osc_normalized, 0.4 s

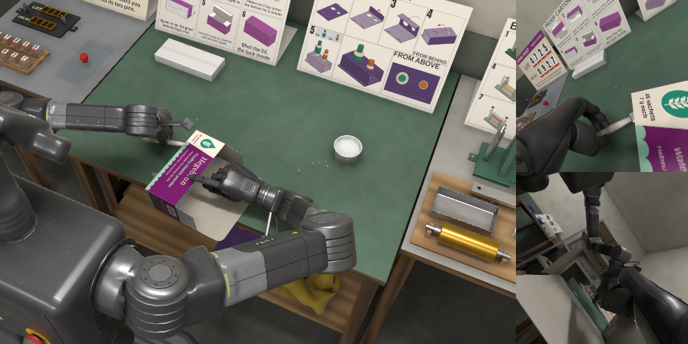R 439 -74 851, 18 82 -54, -25 58 78, 0, tips 32 78 95, 29 110 122, 5 40 64, -10 38 59, -22 37 54. L 518 107 840, 0 0 -100, -93 -37 0, 9, tips 14 -34 124, 23 -57 125, 6 -58 125, -10 -42 56, -22 -42 51. Base. Camera -232 -493 1976, 54 24 -81, 42 -91 1

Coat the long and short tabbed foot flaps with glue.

[0.000, 0.000, 0.000, 0.000, 0.000, 0.000, 1.00, 0.000, 0.000, 0.000, 0.004, 0.012, -0.002, 0.000, 0.000, 0.000, 0.000, 0.000, 0.000, 0.000, 0.000, 0.000, 0.000, 0.036, 0.000, 0.000, 0.000, 0.000, 1.00, 0.000, 0.000, 0.000, 0.000, 0.000, 0.000, 0.000, 0.000, 0.000, 0.000, 0.000, 0.000, 0.000, 0.000, 0.000, 0.000, 0.000, 0.000]
